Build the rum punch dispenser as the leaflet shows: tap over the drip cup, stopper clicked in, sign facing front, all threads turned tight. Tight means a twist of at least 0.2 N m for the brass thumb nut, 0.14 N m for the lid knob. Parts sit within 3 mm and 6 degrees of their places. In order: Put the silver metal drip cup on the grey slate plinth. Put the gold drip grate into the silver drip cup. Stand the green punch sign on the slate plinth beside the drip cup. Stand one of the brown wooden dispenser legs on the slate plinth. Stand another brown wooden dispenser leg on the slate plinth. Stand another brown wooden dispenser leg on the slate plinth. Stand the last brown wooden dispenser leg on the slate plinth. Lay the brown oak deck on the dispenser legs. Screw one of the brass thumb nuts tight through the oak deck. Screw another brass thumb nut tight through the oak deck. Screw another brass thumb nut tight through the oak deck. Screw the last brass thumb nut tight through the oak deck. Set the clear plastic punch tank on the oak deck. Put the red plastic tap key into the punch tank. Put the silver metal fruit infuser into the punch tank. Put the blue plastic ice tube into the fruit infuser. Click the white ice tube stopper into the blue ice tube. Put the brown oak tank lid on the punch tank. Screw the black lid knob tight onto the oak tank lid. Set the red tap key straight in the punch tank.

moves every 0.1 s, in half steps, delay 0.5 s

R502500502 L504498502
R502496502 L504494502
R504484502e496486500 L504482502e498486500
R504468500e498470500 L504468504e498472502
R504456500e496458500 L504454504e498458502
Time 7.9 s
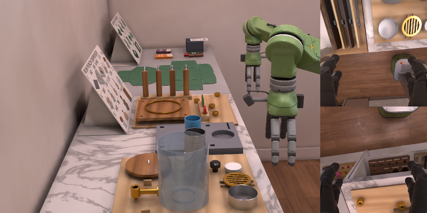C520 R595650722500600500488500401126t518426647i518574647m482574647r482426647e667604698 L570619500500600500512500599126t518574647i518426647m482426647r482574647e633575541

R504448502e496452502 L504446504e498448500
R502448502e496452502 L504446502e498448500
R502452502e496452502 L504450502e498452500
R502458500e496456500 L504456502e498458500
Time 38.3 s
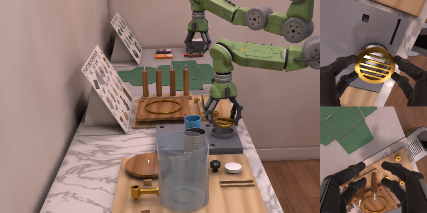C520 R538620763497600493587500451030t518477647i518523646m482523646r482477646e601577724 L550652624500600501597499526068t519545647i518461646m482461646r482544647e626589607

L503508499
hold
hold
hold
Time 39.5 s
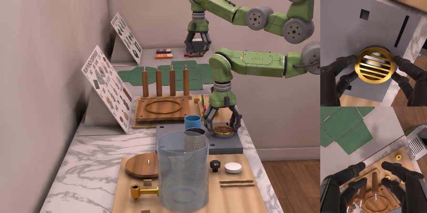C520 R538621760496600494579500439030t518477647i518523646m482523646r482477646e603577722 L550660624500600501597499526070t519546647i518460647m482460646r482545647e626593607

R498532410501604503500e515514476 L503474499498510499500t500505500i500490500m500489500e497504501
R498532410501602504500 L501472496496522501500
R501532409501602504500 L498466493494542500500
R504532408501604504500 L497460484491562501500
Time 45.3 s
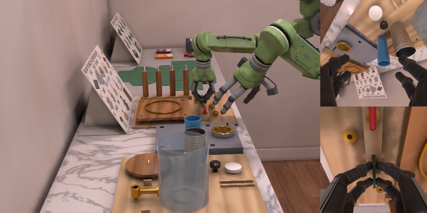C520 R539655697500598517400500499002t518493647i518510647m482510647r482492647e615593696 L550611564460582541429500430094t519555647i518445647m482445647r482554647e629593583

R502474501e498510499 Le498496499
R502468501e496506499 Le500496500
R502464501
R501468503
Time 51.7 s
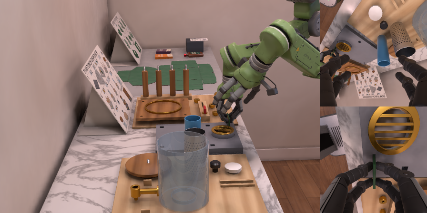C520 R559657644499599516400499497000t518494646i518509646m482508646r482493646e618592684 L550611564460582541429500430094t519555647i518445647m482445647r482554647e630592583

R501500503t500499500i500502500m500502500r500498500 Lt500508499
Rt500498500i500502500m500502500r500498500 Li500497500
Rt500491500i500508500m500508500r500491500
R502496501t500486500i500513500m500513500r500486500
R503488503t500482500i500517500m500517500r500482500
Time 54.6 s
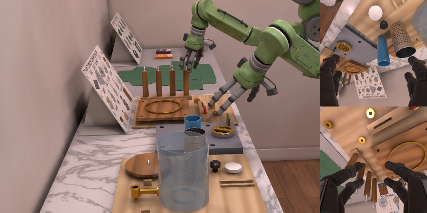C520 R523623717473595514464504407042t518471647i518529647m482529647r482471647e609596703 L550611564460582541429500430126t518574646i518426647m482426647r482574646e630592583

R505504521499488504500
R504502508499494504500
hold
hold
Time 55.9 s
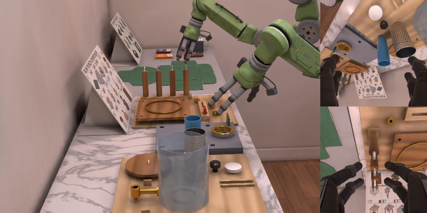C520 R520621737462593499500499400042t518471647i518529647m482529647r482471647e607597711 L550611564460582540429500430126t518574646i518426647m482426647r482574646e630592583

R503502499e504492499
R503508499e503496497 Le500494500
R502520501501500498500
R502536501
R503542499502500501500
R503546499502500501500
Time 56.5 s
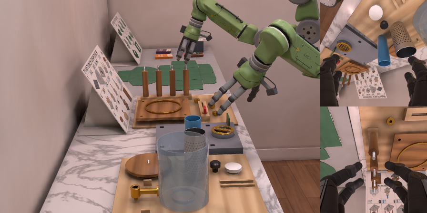C520 R519621737462593499500499400042t518471647i518529647m482529647r482471647e608597711 L550612565460582541429500430126t518574646i518426647m482426647r482574646e630592583

R502542501
R502534501
R504526501
R503518499
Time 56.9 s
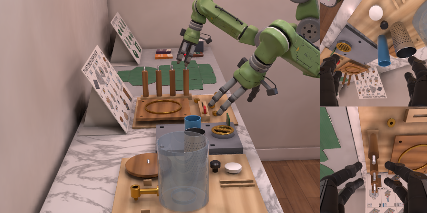C520 R519626736463593500500500400042t518471647i518529647m482529647r482471647e609599710 L550612565460582541429500430126t518574646i518426647m482426647r482574646e630591583

R502508501
R502502501
hold
hold
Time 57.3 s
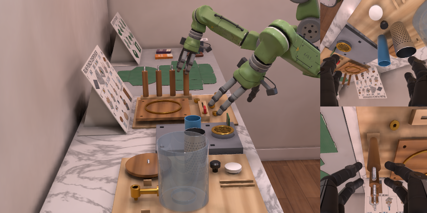C520 R519635736463593500500500400042t518471647i518529647m482529647r482471647e610603709 L550612565460582541429500430126t518574646i518426647m482426647r482574646e630591583

hold
Rt500507500i500494500m500494500r500505500
Rt500512500i500488500m500489500r500511500
Rt500513500i500488500m500488500r500512500
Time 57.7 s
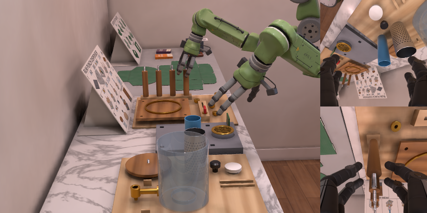C520 R519637736463593500500500400042t518471647i518529647m482529647r482471647e611603709 L550612565460582541429500430126t518574646i518426647m482426647r482574646e630591583

Rt500506500i500493500m500490500r500511500
Rt500501500i500499500r500505500
Rt500505498i500493498m500496499r500503499
Rt500512495i500484494m500488495r500511495
Rt500518492i500475489m500481490r500519490
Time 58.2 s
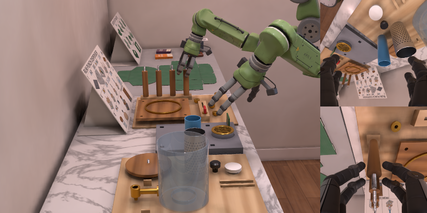C520 R519637736463593500500500400023t518482647i518521647m482519647r482481647e611603709 L550612565460582541429500430126t518574646i518426647m482426647r482574646e630591583

R502496501t500519492i500473488m500481490r500520490
R502490501t500519492i500473488r500513494
R503482499m500488495
R503476499
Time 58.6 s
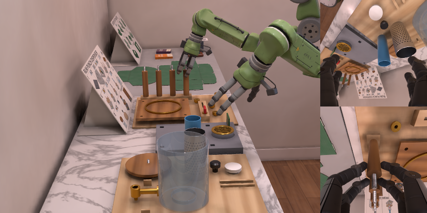C520 R520637736463593500500500400022t518483647i518520647m482512646r482487645e611603709 L550612565460582541429500430126t518574646i518426647m482426647r482574646e630591583

R503470499
R502468501
R502472501
R502480501
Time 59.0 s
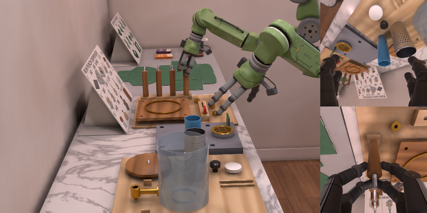C520 R519635736463593500500500400020t518484646i518520647m482505642r482494642e610603709 L550612565460582540429500430126t518574646i518426647m482426647r482574646e630591583

R502488501
hold
hold
R502496490
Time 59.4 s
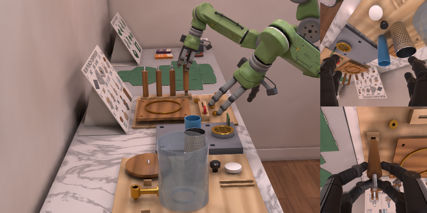C520 R519629736463593500500500400020t518484646i518520647m482505643r482494642e609600710 L550612565460582541429500430126t518574646i518426647m482426647r482574646e630591583

R501492479
R497484461
R493478442
R491474420
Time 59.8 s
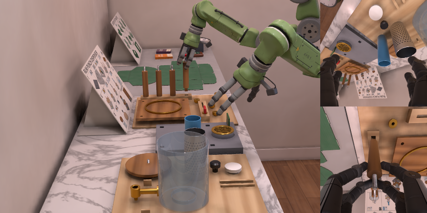C520 R519628736463593500500500400020t518484646i518520647m482505643r482494642e609600710 L550612565460582541429500430126t518574646i518426647m482426647r482574646e630591583

R487474402
R484474390
R481476387
R479480386
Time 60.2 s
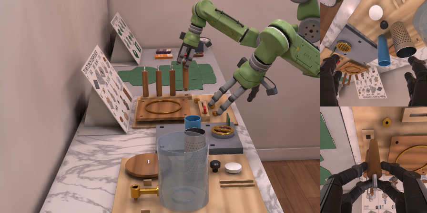C520 R518625728463593500500501400020t518484646i518520647m482505643r482494642e609599707 L550611565460582540429500430126t518574646i518426647m482426647r482574646e630591583

R477484386
R477488386498500499500
R477492386
R476494385
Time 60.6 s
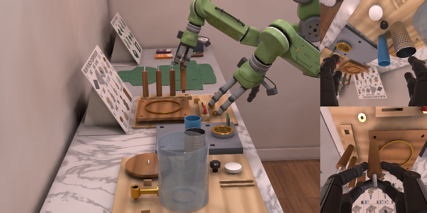C520 R514620706463593501500501400020t518484646i518520647m482505643r482494642e607596701 L550612564460582540429500430126t518574646i518426647m482426647r482574646e630591583

R476498385
R477502386
R477504387
R477508387
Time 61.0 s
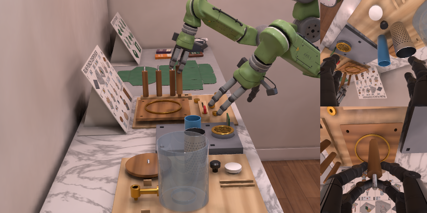C520 R508618678463593501500501400020t518484646i518520647m482505643r482494642e601592693 L550612564460582540429500430126t518574646i518426647m482426647r482574646e630591583

R477512387
R477516387497498501500
R476518389
R477522394
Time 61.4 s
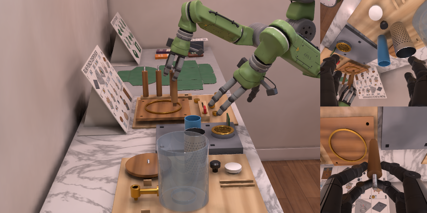C520 R502619653464593501500501400020t518484646i518520647m482505643r482494642e593588682 L550612564460582540429500430126t518574646i518426647m482426647r482574646e630591583

R479524399
R483524411
R485524424
R489520443
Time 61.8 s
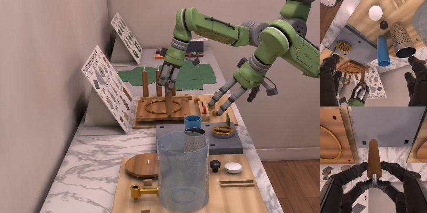C520 R498622631464593500500500400020t518484646i518520647m482505643r482494642e585582669 L550612564460582540429500430126t518574646i518426647m482426647r482574646e630591583

R490516456
R495510473
R497504486
hold
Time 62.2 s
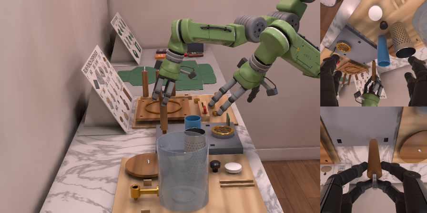C520 R493628608464593500500501400020t518484646i518520647m482505643r482494642e578574657 L550612564460582540429500430126t518574646i518426647m482426647r482574646e630591583

hold
hold
hold
R503500503
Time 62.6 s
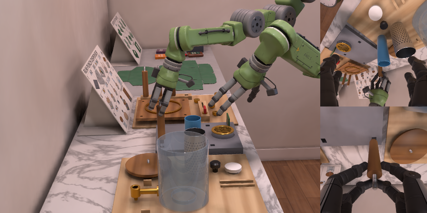C520 R492630602463593500500500400020t518484646i518520647m482505643r482494642e575569651 L550612564460582541429500430126t518574646i518426647m482426647r482574646e630591583

hold
R503502503e498486499
R504506506e497492501
R504512506500498500500
R506520506
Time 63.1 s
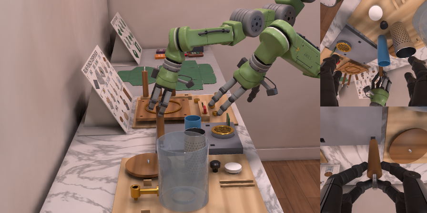C520 R491631602463593500500500400020t518484646i518520647m482505643r482494642e575569651 L550612564460582541429500430126t518574646i518426647m482426647r482574646e630591583

R502518505
R502520505
R503518503
R505514504
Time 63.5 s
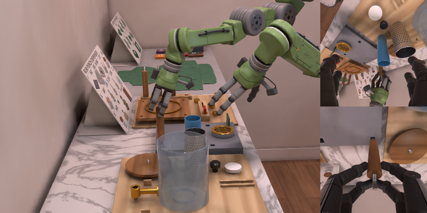C520 R491632603463593500501500400020t518484646i518520647m482505643r482494642e575568651 L550612564460582541429500430126t518574646i518426647m482426647r482574646e630591584

R503506503
hold
hold
hold
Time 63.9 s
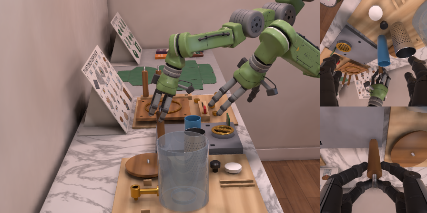C520 R492637603463593499501500400020t518484646i518520647m482505643r482494642e575570651 L550612564460582541429500430126t518574646i518426647m482426647r482574646e630591584

hold
R503502503t500509497i500485495m500494497r500506497
Rt500499500i500499500m500499500r500501500
Ri500501500m500501500r500499500
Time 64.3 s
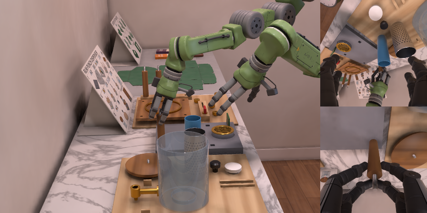C520 R492638603463593499501500400020t518484646i518520647m482505643r482494642e575570651 L550612564460582541429500430126t518574646i518426647m482426647r482574646e630591584

Rt500499500i500502500m500502500r500499500
Rt500499500i500502500m500502500r500498500
Rt500498500i500502500m500502500r500497500
R503490503t500492500i500508500m500513502r500487502
R503476503t500490500i500509500m500518503r500483503
R503458503i500506500m500517503r500484503
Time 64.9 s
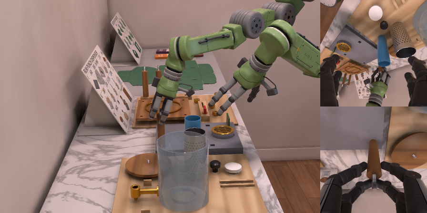C520 R492639603463593499501500400024t518482647i518522647m482507643r482492643e575570651 L550612564460582541429500430126t518574646i518426647m482426647r482574646e630591584

R505444504i500501500m500511502r500490502
R504440506m500506501r500494501
R505444510
R504456529499500496500
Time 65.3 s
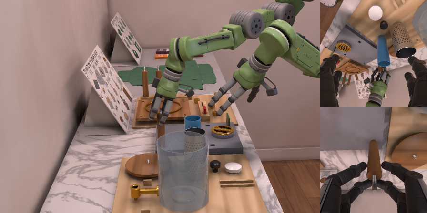C520 R492638603463593499501500400033t518477647i518526647m482514644r482486644e575570651 L550612564460582541429500430126t518574646i518426647m482426647r482574646e630591584

R509470552500500494500
R511482581500502494500e510528544 Le496498499
R513490600500502494500
R514494614
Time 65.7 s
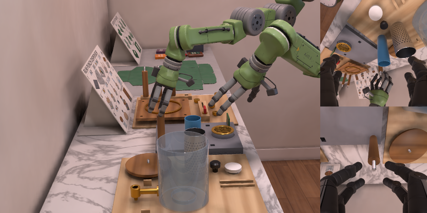C520 R492626603463593499502500400042t518471647i518529647m482528647r482472646e576566652 L550612564460582541429500430126t518574646i518426647m482426647r482574646e630591584

R515498618502500494500
R514502620502500494500
R512502621500502494500
R512504621500502494500
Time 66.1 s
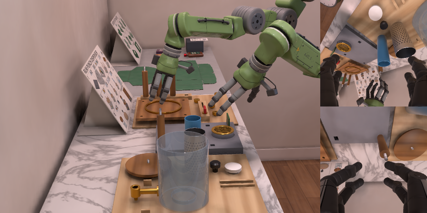C520 R493621615467594499501499400042t518471647i518529647m482528647r482472646e579571662 L550612564460582541429500430126t518574646i518426647m482426647r482574646e630591584

R512502621502500494500
R512502621502500494500
R512500621
R512502621501500496500
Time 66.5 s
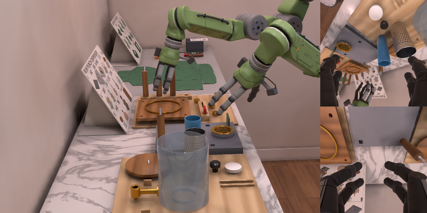C520 R497621643470595499501499400042t518471647i518529647m482528647r482471646e584578675 L550612564460582541429500430126t518574646i518426647m482426647r482574646e630591584

R510500619501500496500
R509500618501502496500
R508500620501502496500
R509500618
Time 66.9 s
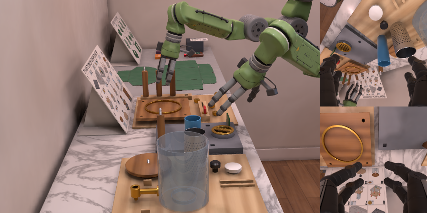C520 R499621669473596499501500400042t518471647i518529647m482528647r482471646e588581687 L550612564460582541429500430126t518574646i518426647m482426647r482574646e630591583

R509498618501500496500
R510500614
R509500610501500498500
R508500596501500498500
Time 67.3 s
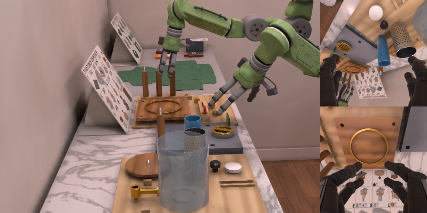C520 R500621691476597500500500400042t518471647i518529647m482528647r482471646e590582697 L550612564460582541429500430126t518574646i518426647m482426647r482574646e630591583

R506498583
R506498566
R505500551501500498500
R505498534
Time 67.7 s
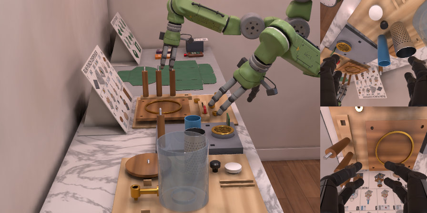C520 R502622716478597500500500400042t518471647i518529647m482528647r482471646e590582707 L550612564460582541429500430126t518574646i518426647m482426647r482574646e630591583

R503498520
R504498508
hold
hold
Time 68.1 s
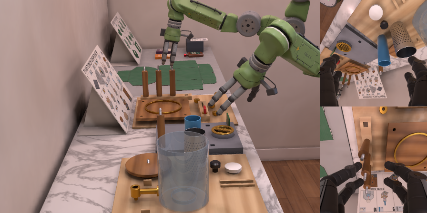C520 R503622733479598499501499400042t518471647i518529647m482528647r482471646e588580713 L550612565460582540429500430126t518574646i518426647m482426647r482574646e630591583

hold
R502504501
R503514499
R503528499
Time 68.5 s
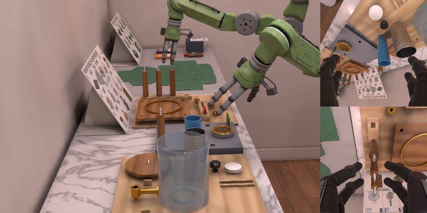C520 R503622737480598499501499400042t518471647i518529647m482528647r482471646e588580715 L550612565460582540429500430126t518574646i518426647m482426647r482574646e630591584

R503538497502502501500
R503542497
R503542499
R503538499
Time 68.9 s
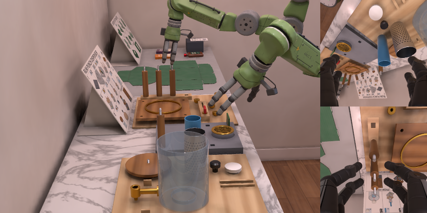C520 R503623737480598500501500400042t518471647i518529647m482528647r482471646e588581714 L550612565460582540429500430126t518574646i518426647m482426647r482574646e630591584

R502530501
R503520499
R503512499
hold
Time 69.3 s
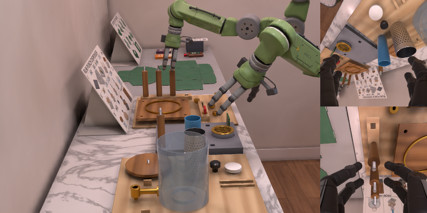C520 R503632736480598500500500400042t518471647i518529647m482528647r482471646e589586714 L550612565460582540429500430126t518574646i518426647m482426647r482574646e630591584

R502500501
hold
hold
Rt500503500i500496500m500497500r500502500
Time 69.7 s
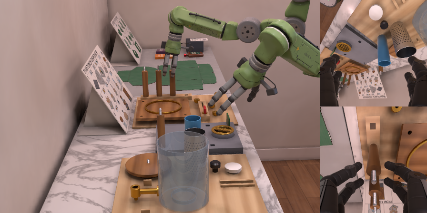C520 R503637736479598500500500400042t518471647i518529647m482528647r482471646e589588713 L550612565460582540429500430126t518574646i518426647m482426647r482574646e630591584

Rt500509500i500490500m500491500r500508500
Rt500513500i500487500m500488500r500512500
Rt500512500i500489499m500488500r500512500
Rt500506500m500494500r500505500
Rt500500499i500499499m500496500r500505500
Rt500508497i500487496m500492497r500507497
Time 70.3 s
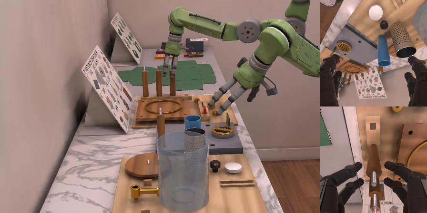C520 R503638736479598501500500400039t518472647i518527647m482527647r482472646e589588714 L550612565460582540429500430126t518574646i518426647m482426647r482574646e630591583

Rt500515494i500478491m500484492r500516493
Rt500520492i500472488m500478489r500521490
R503494499m500484492r500516492
R503486499t500517493i500475490m500491496r500509496
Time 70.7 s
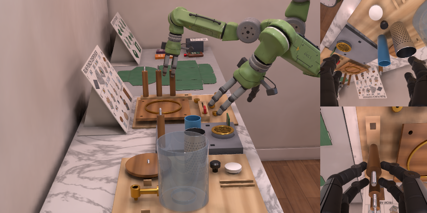C520 R503637736479598501500501400022t518482648i518520648m482516647r482483647e589588714 L550612565460582540429500430126t518574646i518426647m482426647r482574646e630591583

R503478499t500512496i500483494m500498500r500502500
R504474501t500510497i500486496m500500501r500500501
R502470501i500486495
R503468499t500510497m500500499r500500499
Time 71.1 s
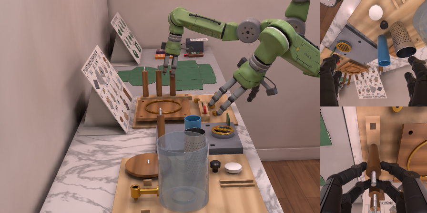C520 R503637736479598501500500400020t518483647i518519647m482505642r482494642e589588714 L550612565460582540429500430126t518574646i518426647m482426647r482574646e630591583

R503476499t500510496i500485494m500499499r500501499
R502484501
R502490501t500512496i500483494m500497499r500503499
Rt500514494i500480492m500494497r500506497
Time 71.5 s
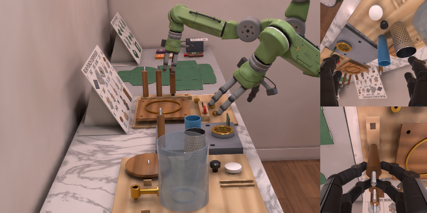C520 R503632736479598501500501400021t518482647i518519648m482506644r482492644e589586714 L550612565460582540429500430126t518574646i518426647m482426647r482574646e630591584

Rt500516493i500476490m500490495r500510495
Rt500517493
R503498497t500517493i500474489m500490495r500510495
R503496491t500518493m500489495r500511495
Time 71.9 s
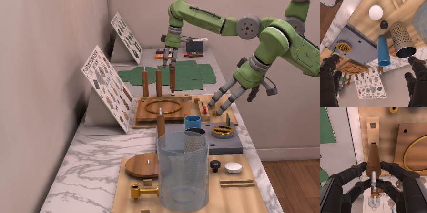C520 R503629736479598501500501400021t518482647i518519647m482506643r482492643e589584714 L550612565460582540429500430126t518574646i518426647m482426647r482574646e630591584

R504490482
R504482465t500517493m500490495
R504476448
R503472427500502500500t500514494i500479491m500494497r500506497
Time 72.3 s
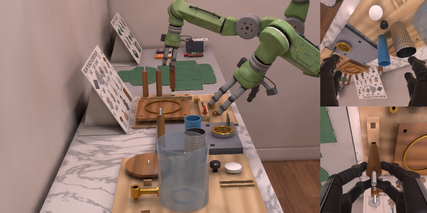C520 R503629736479598501500500400020t518483647i518519647m482505642r482493642e589584714 L550612565460582540429500430126t518574646i518426647m482426647r482574646e630591584

R498470410t500509496i500485495m500500501r500500501
R494474398t500509497i500486496m500501501r500499501
R490480392t500511496i500484494m500499499r500502499
R487486389t500513495i500481493m500495497r500505497
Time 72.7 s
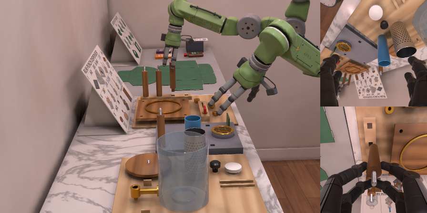C520 R503626731479598501500501400020t518483647i518519647m482505642r482494642e590583711 L550611565460582540429500430126t518574646i518426647m482426647r482574646e630591584

R482492389t500514495i500479492m500493497r500507497
R482500391500498500500t500510497i500485495m500499500r500501500
R482504391
R482512391t500509497i500486496m500501500r500499500
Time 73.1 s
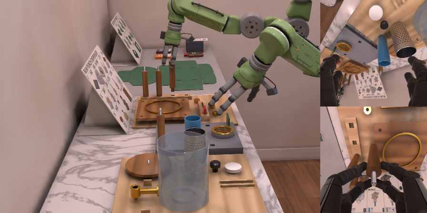C520 R502621711479598501499501400021t518482647i518519647m482506644r482492644e589580702 L550612564460582540429500430126t518574646i518426647m482426647r482574646e630591584

R482516391t500510496i500486495m500500499r500501499
R484522396t500511496i500485495m500498499r500502499
R486524403t500512496i500483494m500496499r500504499
R489524417t500514494i500479492m500493497r500506497
